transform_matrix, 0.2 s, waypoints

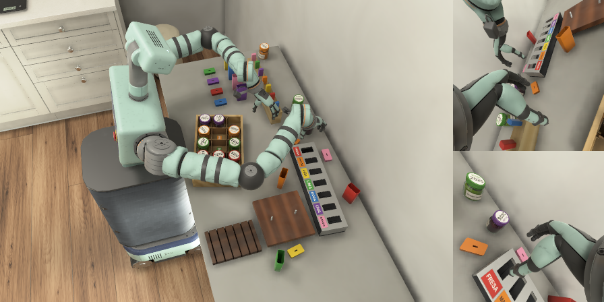R 676 -181 983, 0 0 -100, 97 24 0, 71, tips 12 -2 104, 18 81 106, 3 81 105. L 524 -53 999, -1 -1 -100, -77 64 0, 71, tips 13 2 105, 17 -81 105, 3 -81 105. Base. Camera 115 -954 2158, 15 54 -82, 96 -27 0
right matrix: -0.245 0.970 -0.002 0.676 0.970 0.245 0.000 -0.181 0.000 -0.002 -1.000 0.983; gripper: 0.071; thumb: 0.012 -0.002 0.104; index: 0.018 0.081 0.106; middle: 0.003 0.081 0.105
left matrix: -0.643 -0.766 -0.011 0.524 -0.766 0.643 -0.006 -0.053 0.011 0.004 -1.000 0.999; gripper: 0.071; thumb: 0.013 0.002 0.105; index: 0.017 -0.081 0.105; middle: 0.003 -0.081 0.105
base: 0.000 0.000 0.000

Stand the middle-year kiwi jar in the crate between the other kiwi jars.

right matrix: -0.245 0.970 -0.003 0.676 0.970 0.245 -0.001 -0.182 -0.001 -0.003 -1.000 0.983; thumb: 0.012 -0.002 0.105
left matrix: -0.636 -0.772 -0.004 0.570 -0.772 0.636 -0.006 -0.031 0.007 -0.001 -1.000 0.999; thumb: 0.013 0.003 0.105; middle: 0.004 -0.081 0.105
